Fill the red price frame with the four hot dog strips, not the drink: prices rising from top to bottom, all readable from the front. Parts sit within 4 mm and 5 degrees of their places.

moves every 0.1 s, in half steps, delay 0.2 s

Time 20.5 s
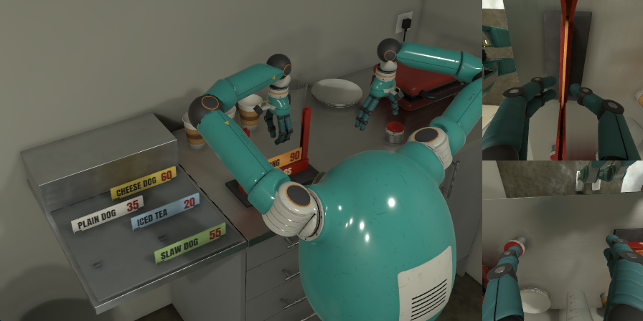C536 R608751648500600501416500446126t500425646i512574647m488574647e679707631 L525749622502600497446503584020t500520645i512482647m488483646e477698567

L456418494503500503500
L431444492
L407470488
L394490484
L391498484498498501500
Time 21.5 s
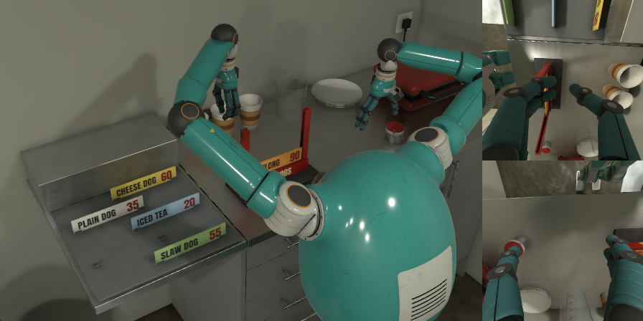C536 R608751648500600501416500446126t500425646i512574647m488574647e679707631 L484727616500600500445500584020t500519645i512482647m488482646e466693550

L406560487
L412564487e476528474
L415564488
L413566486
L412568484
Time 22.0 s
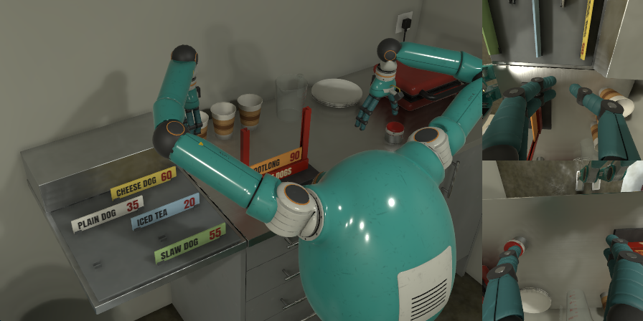C536 R607752648500600501416500446126t500425646i512574647m488574647e679707631 L457742613500600500445500584020t500519645i512482647m488482646e457701541

L413566486
L413566486
L415566488
L415566488
L419562489
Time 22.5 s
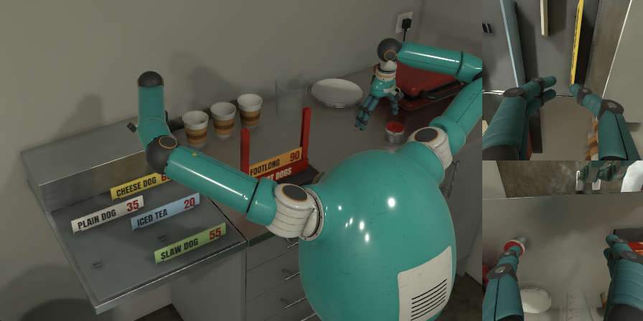C536 R607751648500600501416500446126t500425646i512574647m488574647e679707631 L430762609500600500445500584020t500519645i512482647m488482646e453712539

L426556489
L447540492
L469524494
L487512497498500501500
hold
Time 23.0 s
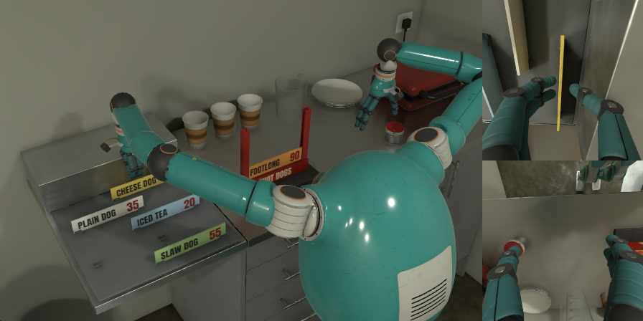C536 R607751648500600501416500446126t500425646i512574647m488574647e679707631 L414775607500600500445500584020t500519645i512482647m488482646e453720543

hold
hold
hold
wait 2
L508504504
L518510506
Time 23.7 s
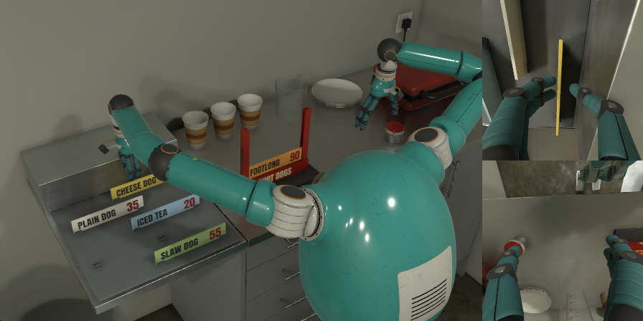C536 R607751648500600501416500446126t500425646i512574647m488574647e679707631 L413776607500600500445500584020t500519645i512482647m488482646e453721544

L530522511
L537534516502500499500
L535546518
L525554518499502498500
L515536511
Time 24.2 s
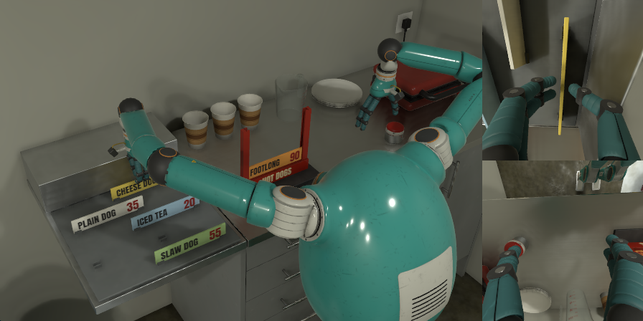C536 R608751647500600501416500446126t500425646i512574647m488574647e679707631 L420781609500600501445499583019t500518645i512482647m488482646e452721542

L507522505t500497500i500504500m500503500
L501512502t500496500i500505500m500504500
L498508501t500496500i500505500m500504500
Lt500496500i500505500m500504500
Lt500496500i500505500m500504500
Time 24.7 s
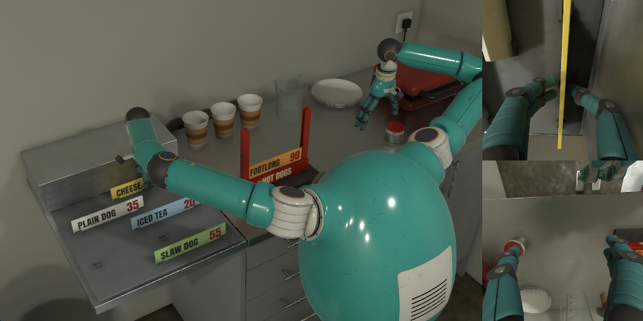C536 R607751648500600501416500446126t500425646i512574647m488574647e679707631 L423789611500600500445500584012t500515645i512486647m488485646e452725543

Lt500496500i500505500m500504500
Lt500496500i500505500m500504500
Lt500501500i500501499m500504500
Lt500501500i500500499m500505500
Lt500491497i500508497m500505498
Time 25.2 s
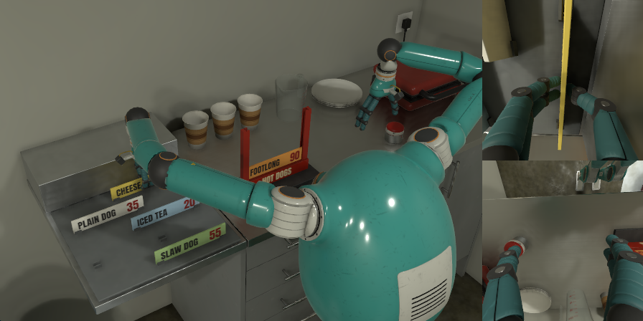C536 R608751648500600501416500446126t500425646i512574647m488574647e679707631 L423789611500600500445500584003t500511646i512490647m488490647e452726543

Lt500482492i500514495m500510495
Lt500476487i500519492m500515492
Li500519491m500516492
Li500520491m500517492
L500490500
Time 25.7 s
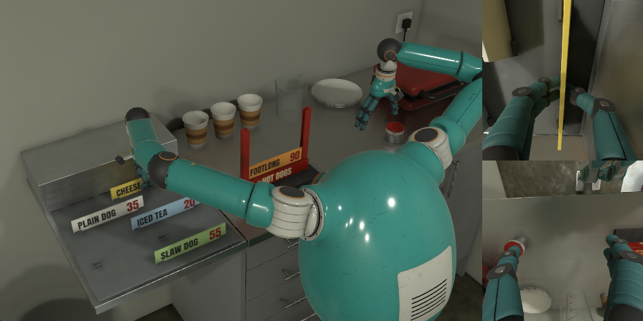C536 R607752648500600501416500446126t500425646i512574647m488574647e679707631 L423789611500600500445500584000t500509645i512492647m488492646e452726543

L500478500
L500462500
L503446500
L510426497
L521412493
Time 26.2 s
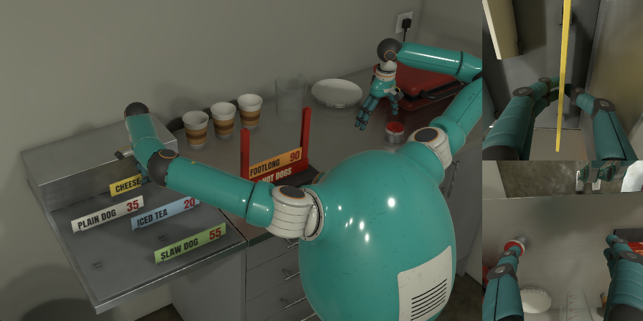C536 R607751648500600501416500446126t500425646i512574647m488574647e679707631 L423783611500600500445500584000t500509645i512492647m488492646e452724543

L534406490e504448483
L544404487497500500500e506446482
L548404486
L549408488497498497500
L549402488
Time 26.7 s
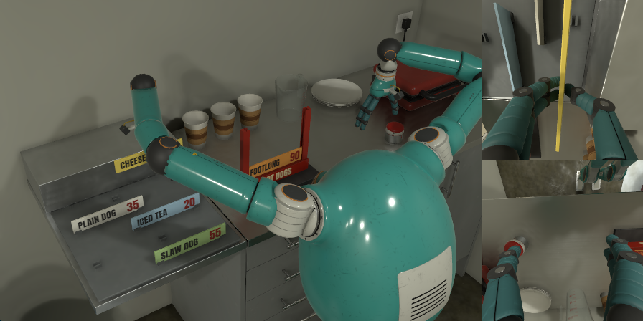C536 R608752648500600501416500446126t500425646i512574647m488574647e679707631 L431758608500600500446500584000t500509645i512492647m488492646e453711539

L551408486
L558414488499500498500
L567422494496500498500e521454501
L582440499e524450504
L595458502e522456498
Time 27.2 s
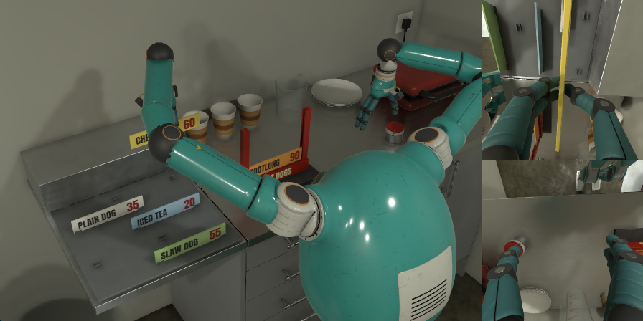C536 R607751648500600501416500446126t500425646i512574647m488574647e679707631 L449731604501600498445502584000t500509645i512492647m488492646e457697536

L602478507499500498500t500479489i500520490e519466505
L604490510e519474513
L605496511497500497500e519480520
L607500513e520486527
L608496515e526480528
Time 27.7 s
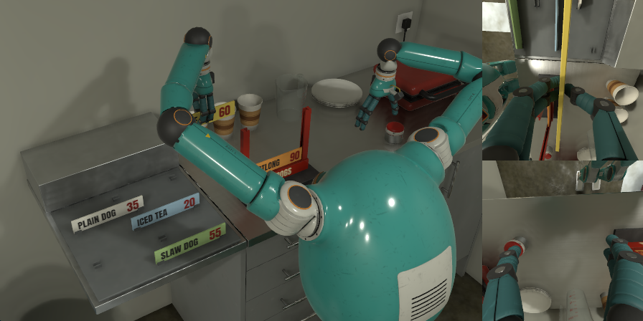C536 R607752648500600501416500446126t500425646i512574647m488574647e679707631 L476725606502600496445504584000t500509645i512492647m488492646e462688538

L607500513
L605498511500500497500
L603500511
L593498512497502497500
L576500510
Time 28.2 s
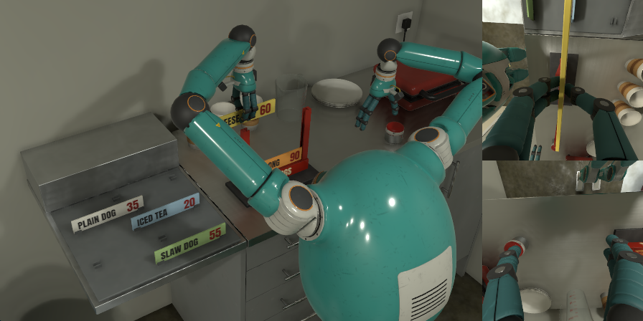C536 R607752648500600500416500446126t500425646i512574647m488574647e679707631 L506725609503600496445505584000t500509645i512492647m488492646e471683548

L553500505
L533498502
L514500501
hold
hold
